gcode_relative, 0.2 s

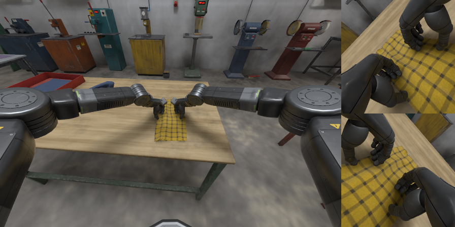R 660 -55 820, -2 7 -100, 93 38 1, 35, tips 15 22 124, 21 72 125, 4 72 125, -13 73 122, -27 74 109. L 657 59 819, -2 -7 -100, -92 39 -1, 36, tips 15 -21 124, 21 -72 125, 4 -72 125, -13 -72 122, -28 -75 109. Base. Camera 167 -1 1271, 74 -1 -67, -1 -100 0

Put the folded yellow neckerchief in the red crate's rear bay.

T1 G91 G1 X-0.5 Y0.1 Z-3.9 A0.0 B0.0 C0.0 S35.2
T2 G91 G1 X0.1 Y-0.1 Z-4.0 A0.0 B0.0 C0.0 S35.8
